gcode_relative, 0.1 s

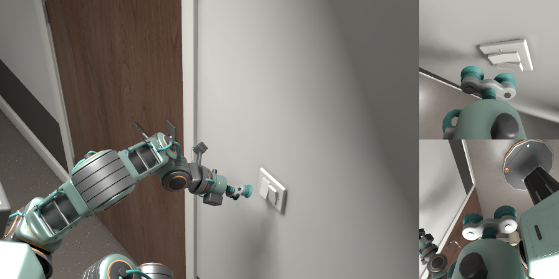R 393 13 1313, -4 23 -97, -61 -78 -16, 40. L 527 436 1193, 82 21 -52, 57 -37 74, 40. Camera 547 -629 2506, -7 68 -73, 99 11 2

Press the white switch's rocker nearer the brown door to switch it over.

T1 G91 G1 X-0.2 Y-0.4 Z0.0
T2 G91 G1 X-14.5 Y-6.7 Z5.6
